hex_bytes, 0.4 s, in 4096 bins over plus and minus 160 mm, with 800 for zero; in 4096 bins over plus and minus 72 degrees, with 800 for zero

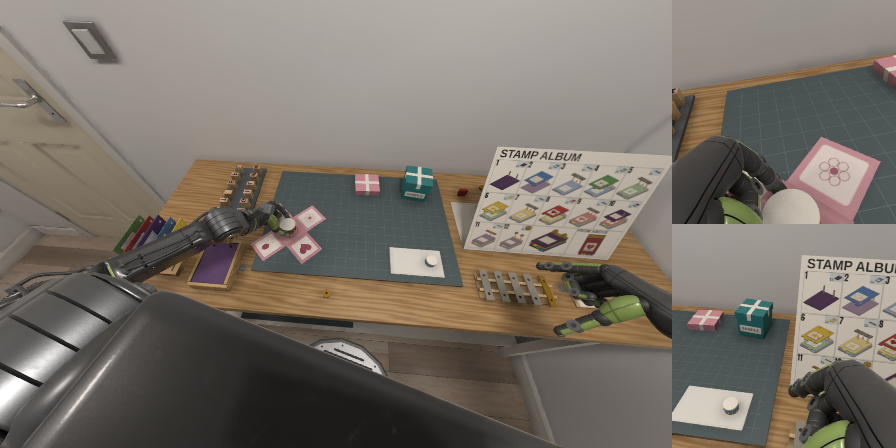R 385 399 124, -55 82 14, 25 0 97, 72, tips 15 -12 123, 16 105 124, 6 44 75, -10 40 66, -21 39 59. L -152 573 396, 48 88 4, 8 0 -100, 27, tips 15 -18 124, 15 -74 125, 6 -45 63, -10 -43 56, -22 -42 51. Base. Head 19 55. Camera 614, 0 82 57, 100 0 0

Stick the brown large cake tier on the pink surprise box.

8008008008008008004158008008008008008008008008008008008008008008007BE80B885800800800E0C800800800800800800800800800800800800800800800800800800800800
